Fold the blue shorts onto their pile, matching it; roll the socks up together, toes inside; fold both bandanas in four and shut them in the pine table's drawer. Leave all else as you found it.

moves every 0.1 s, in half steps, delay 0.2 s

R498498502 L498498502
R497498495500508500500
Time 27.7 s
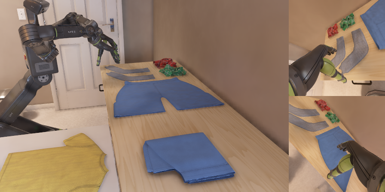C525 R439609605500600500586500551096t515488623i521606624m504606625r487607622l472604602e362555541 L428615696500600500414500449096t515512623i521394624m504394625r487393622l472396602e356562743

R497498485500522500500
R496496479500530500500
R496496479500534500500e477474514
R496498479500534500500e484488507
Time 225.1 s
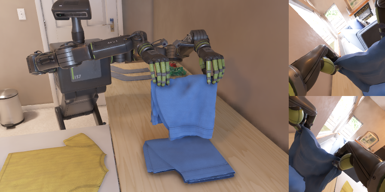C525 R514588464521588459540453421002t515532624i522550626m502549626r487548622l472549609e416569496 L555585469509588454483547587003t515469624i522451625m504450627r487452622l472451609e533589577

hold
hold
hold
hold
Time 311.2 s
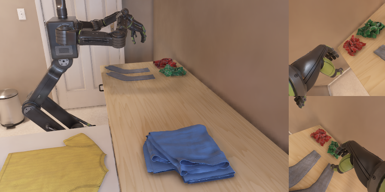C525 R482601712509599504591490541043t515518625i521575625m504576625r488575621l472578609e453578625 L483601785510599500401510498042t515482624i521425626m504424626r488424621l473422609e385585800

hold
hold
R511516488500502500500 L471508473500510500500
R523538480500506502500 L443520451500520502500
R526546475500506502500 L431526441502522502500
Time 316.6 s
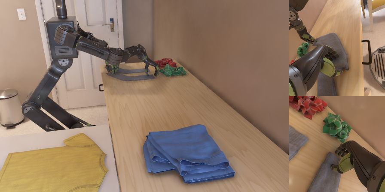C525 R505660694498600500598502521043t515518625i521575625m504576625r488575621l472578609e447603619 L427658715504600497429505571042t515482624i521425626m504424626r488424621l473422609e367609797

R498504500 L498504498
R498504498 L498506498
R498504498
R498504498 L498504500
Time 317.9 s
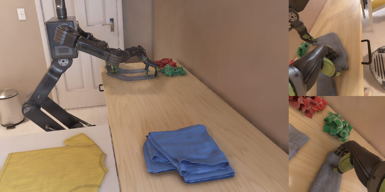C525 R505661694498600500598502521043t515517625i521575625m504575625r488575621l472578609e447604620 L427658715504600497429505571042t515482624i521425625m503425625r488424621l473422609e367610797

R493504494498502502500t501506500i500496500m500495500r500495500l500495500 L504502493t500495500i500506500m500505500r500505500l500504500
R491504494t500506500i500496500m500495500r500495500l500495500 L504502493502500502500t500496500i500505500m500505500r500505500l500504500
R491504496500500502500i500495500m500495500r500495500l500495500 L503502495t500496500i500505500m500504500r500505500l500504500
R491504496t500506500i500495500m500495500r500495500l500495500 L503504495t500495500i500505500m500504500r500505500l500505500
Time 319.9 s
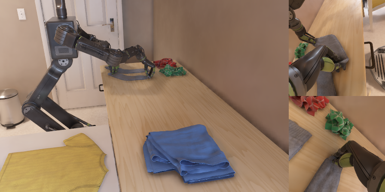C525 R501661693494600499598506521000t515537626i522552626m504550626r487547622l473549609e446605618 L431658711501600499429501571000t515463625i521448626m504450625r488453622l473451610e374613793

Rm502486493 Lt505461479
Rt505539479m501486493 Li497522489
hold
hold
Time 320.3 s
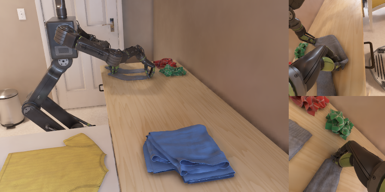C525 R500661693494600499598506521000t515540625i521552626m505550627r487547622l472549609e446605618 L430658711501600499429501571000t514460625i521448626m503450625r488453622l473451610e374613793

hold
R498492498 L498492502
R496482499 L498482502
R498474502 L498474502
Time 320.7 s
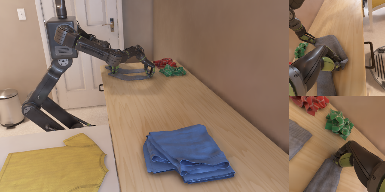C525 R500661693494600499598506521000t514540625i520552626m504550627r487547622l472549609e446605618 L430658711501600499429501571000t514460625i522449626m503450625r488453622l473451610e374613793

R497470504 L497472504
R495466505 L496468507
R494468511 L494468509
R490468516 L491468514
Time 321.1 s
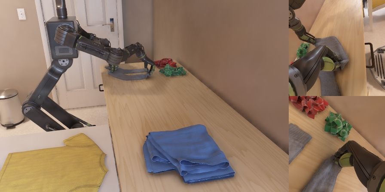C525 R500656693494600499598506520000t514540625i520553626m504550627r487547622l472549609e447603618 L430653712500600500429500571000t514459625i522448626m503449625r488453622l473451610e375611794

R487470522 L490470520
R484472525 L486472526
R484476527 L484476527
R483482531 L483482531
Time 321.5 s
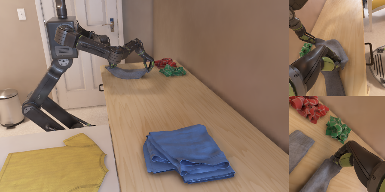C525 R498650697494600499598506521000t514540625i520553626m504550627r487547622l472549609e448601620 L428647716501600500429501571000t514459625i522448626m503449625r488453622l473451610e373607797

R485488534 L483488533
R483494533e502490531 L483494533
R483498531e500494531 L483496533
R485498534e497498534 L485498534
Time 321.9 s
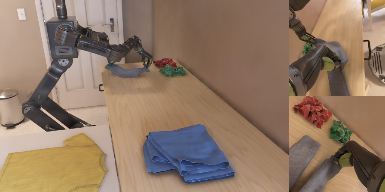C525 R495647705494600499598506521000t514540625i520553626m504550627r487547622l472549609e448600625 L425644723501600500429500571000t514459625i522448626m503449625r488453622l473451610e366600802

R485500534 L485498534
R484498536 L484498536
R485498532 L485498534
R490498520 L490498520
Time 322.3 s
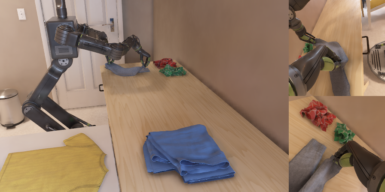C525 R492647712494600499598506521000t514540625i520553626m504550627r487547622l472549609e448599632 L422644731500600500429500571000t514459625i522448626m503449625r488453622l473451610e358592806

hold
hold
R499498496
hold
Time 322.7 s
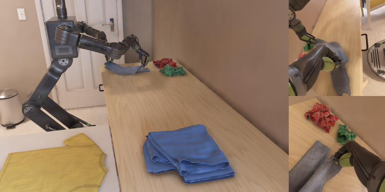C525 R490647716494600499598506520000t514540625i520553626m504550627r487547622l472549609e447599637 L420644734500600500430500571000t514459625i522448626m503449625r488453622l473451610e353587807

hold
hold
L496498497
hold
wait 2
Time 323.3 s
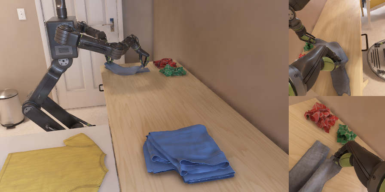C525 R490647716494600499598506521000t514540625i520553626m504550627r487547622l472549609e447599636 L420644734500600500429500571000t514459625i522448626m503449625r488453622l473451610e353587807

hold
R498502510 L498502510
R498506520 L497506522
R497508526 L497510526498498500500
R497508526 L497512526
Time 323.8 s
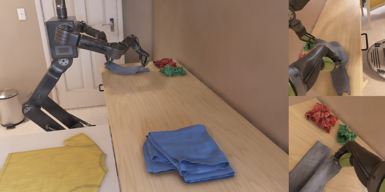C525 R490648718494600499598507521000t514540625i520553626m504550627r487547622l472549609e447599637 L420645736500600500430500571000t514459625i522448626m503449625r488453622l473451610e352586807

R497510524e496488528 L497512524
R499510522e499480524 L499512522
R501510523e496484528 L499512522
R501512523e492490529 L499514522
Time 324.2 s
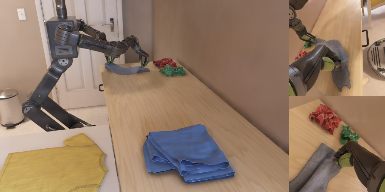C525 R490650724494600499598506521000t514540625i520553626m504550627r487547622l472549609e446598643 L420647742500600499429501570000t514459625i522448626m503449625r488453622l473451610e349582808

R499514522e492488531 L499514522
R502514521e490492531 L500514520
R502514519 L502516519
R502518519 L503518517
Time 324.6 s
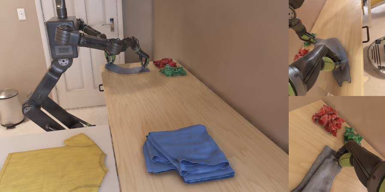C525 R490653729494600499598506521000t514540625i520553626m504550627r487547622l472549609e445595650 L420651747500600499429501570000t514459625i522448626m503449625r488453622l473451610e347580808

R505518517 L505518517
R505516515 L503518515
R502510509 L502510509
hold
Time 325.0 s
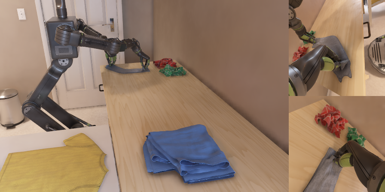C525 R491658733494600499598507521000t514540625i520553626m504550627r487547622l472549609e442596656 L421655751500600499429501570000t514459625i522448626m503449625r488453622l473451610e346580808

hold
hold
hold
hold
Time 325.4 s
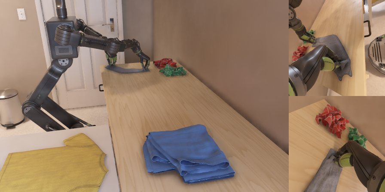C525 R492659734494600499598506521000t514540625i520553626m504550627r487547622l472549609e440596658 L422656752500600499429501570000t514459625i522448626m503449625r488453622l473451610e346581808

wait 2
R500496498t505534483i499482492m501490494r500503500l499503501 L498496500t505467483i497518492m501508496r499498500l499498500
R504496499t503513493i500498497m500504498r499511501l498510502 L496496501500502498500t503488494i498500499m501495499r499492500l497487501
R506496499t501487499i501515500m500516500r499522502l499522501 L493496503t501514500i499483500m501480500r499473502l498479501
R504496499t501477500i500519500m501527501r499524501l500523500 L491496504t501524500i500480500m501477500r500474500l500476500
R504494501t500473501i500520499m501521499r501515499l501515499 L491496502498500500500t501528501i500481499m501481500l502487499
R504496501t500486500i500511499m501510498r501508498l502507499 L493496503t500514500m500491500l502492499
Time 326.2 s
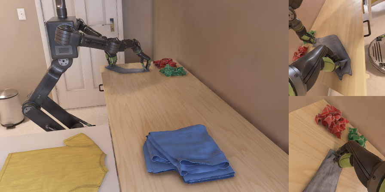C525 R493659734494600499598506520000t515541623i521557625m503556626r487558623l471559611e440596659 L421656753501600499430501571001t515458623i521443626m504442625r486442623l470439611e346580808

R504496499t500496500r501504499l501505499 L493498505t500504500i500496499m500498500l501496499
R505496497 L493498505t500499500
R507496497 L491496502500500498500
R504496499 L493496503
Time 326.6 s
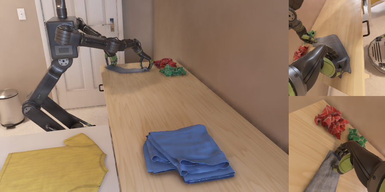C525 R494658735494600499598506521043t515518624i521575625m504576625r487575622l472576610e439595661 L420655754501600498430502571044t515483624i521424625m504424625r487424622l472424610e344578808

R504496501 L493496503
R504496501 L493496503498500500500
R504496499 L491496502
R505496497 L493498505
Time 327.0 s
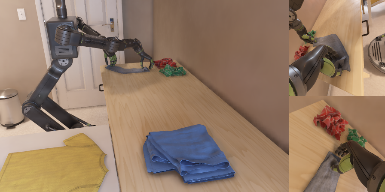C525 R496658735494600499598506521043t515518624i521576625m504576625r488576622l472578609e438594663 L418655755502600498430503571042t515482624i521425625m504425625r487424622l472422609e343575808

hold
R498496498
hold
hold
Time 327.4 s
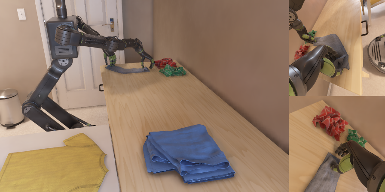C525 R497658735494600499598506521043t515518624i521576625m504576625r488576622l472578609e438594664 L418655756503600497430504571042t515482624i521425625m504425625r487424622l472422609e342574808

hold
R497476493500496498500
R494454489501494496500
R493444482503494495500 L499496496
R490446478503494495500
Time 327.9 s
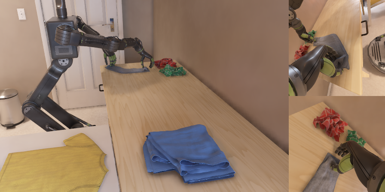C525 R496655735495600499597505522043t515518624i521576625m504576625r488576622l472578609e439594662 L418655756502600497430504571042t515482624i521425625m504425625r487424622l472422609e342574808

R490450471501492494500e529480449
R489452465501488494500
R487452446501482494500
R482454429503476495500
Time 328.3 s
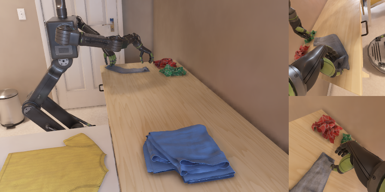C525 R495644730500600500596500528043t515518624i521576625m504576625r488576622l472578609e446591651 L418655756502600497430504571042t515482624i521425625m504425625r487424622l472422609e342574808

R480458418503476496500
R481464416503478496500
R481468414501480496500e505486397
R481472414500480498500e498484400
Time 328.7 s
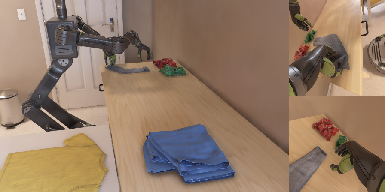C525 R492635715504600502590496543043t515518624i521576625m504576625r488576622l472578609e451589630 L418655756502600497430504571042t515482624i521425625m504425625r487424622l472422609e342574808

R482474412501480496500e491484398
R482480410503480496500
R482484408503480496500
R482488408502480498500
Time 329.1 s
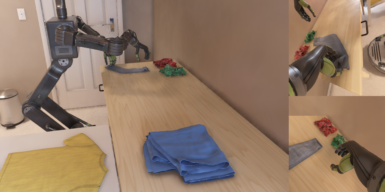C525 R488630697507600504583492555043t515518624i521576625m504576625r488576622l472578609e451586607 L418655756502600497430504571042t515482624i521425625m504425625r487424622l472422609e342574808

R484490409502478498500
R486492409503478496500
R486492409505480497500
R486492409505480497500
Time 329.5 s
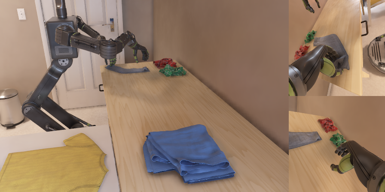C525 R485627678508599508573489567043t515518624i521576625m504576625r488576622l472578609e444585586 L418655756502600497430504571042t515482624i521425625m504425625r487424622l472422609e342574808

R486494409504480499500e439476422
R486496409502480498500
R488496410503480496500
R489496416503482496500
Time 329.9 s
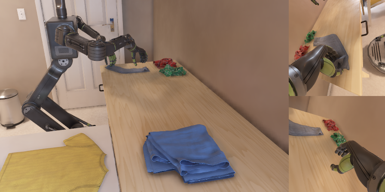C525 R483626659509599512562485577043t515518624i521576625m504576625r488576622l472578609e431581567 L418655756502600497430504571042t515482624i521425625m504425625r487424622l472422609e342574808

R493496445502488498500
hold
hold
hold
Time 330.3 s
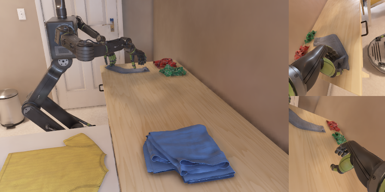C525 R481626644509598515553482583043t515518624i521576625m504576625r488576622l472578609e419579556 L417655756502600497430504571042t515482624i521425625m504425625r487424622l472422609e342574808

hold
hold
L498506500498500498500
L498512500
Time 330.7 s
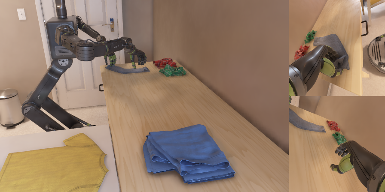C525 R481626645509598515553483583043t515518624i521576625m504576625r488576622l472578609e419579556 L418655756502600497430504571042t515482624i521425625m504425625r487424622l472422609e342574808

L498510500498500498500
hold
hold
hold
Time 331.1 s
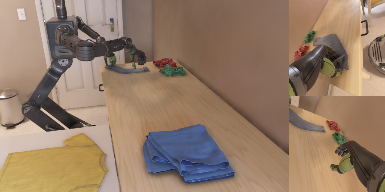C525 R481626645509598515553483583043t515518624i521576625m504576625r488576622l472578609e419579556 L418657756504600496430505571042t515482624i521425625m504425625r487424622l472422609e342575808

hold
hold
L500498502
hold
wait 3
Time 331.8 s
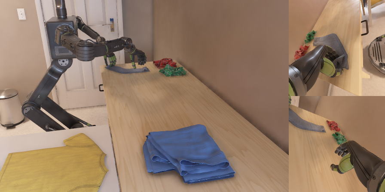C525 R481626645509598515553483583043t515518624i521576625m504576625r488576622l472578609e419579556 L418657756504600496430505571042t515482624i521425625m504425625r487424622l472422609e342575808

L498500500
L498502500
L498504498
L500504498
L500504500
L498504500
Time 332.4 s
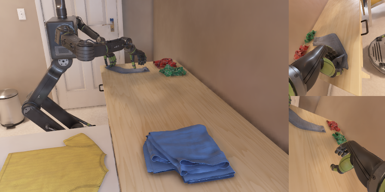C525 R481626645509598515553483583043t515518624i521576625m504576625r488576622l472578609e419579556 L418658756504600496430505571042t515482624i521425625m504425625r487424622l472422609e342575808

L498504498
L498504500
L498504500
hold
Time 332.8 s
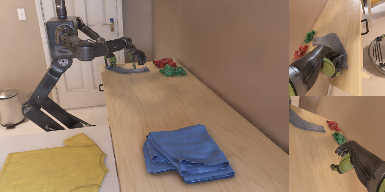C525 R481626645509598515553483583043t515518624i521576625m504576625r488576622l472578609e419579556 L418658756504600496430506571042t515482624i521425625m504425625r487424622l472422609e343576808

Lm500499501
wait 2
Lt499500500i500499501m500498501
Lt500495500i500504500m500504500r501505500l500505500
L500504498m500505500
L503504496502500502500t500495500i500505500m500505500r500505500l500505500
L503502496t500496500i500505500m500505500r500505500l500505500
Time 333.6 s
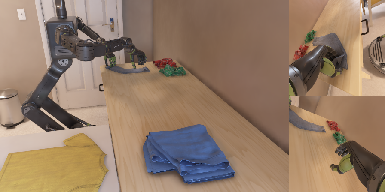C525 R481626645509598515553483583043t515518624i521576625m504576625r488576622l472578609e419579556 L418658756505600496430506571038t515480624i521426625m504427625r488427622l472425609e343576808

L501502496t500496500i500504500m500504500r500505500l500505500
L501504496500500500500t500496500i500505500m500504500r500505500l500505500
L503504496t500495500i500505500m500504500r500505500l500505500
L501504496t500495500i500504500m500504500r500505500l500505500
